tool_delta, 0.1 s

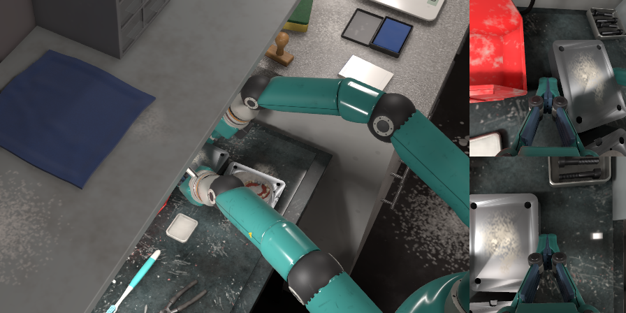R 29 1393 1126, -40 90 18, 46 3 89, 0. L -32 1396 1009, -41 68 61, 65 -24 72, 0. Camera 1418, 5 79 61, 100 -6 0

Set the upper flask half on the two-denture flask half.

R500488500500500500500 L501508503
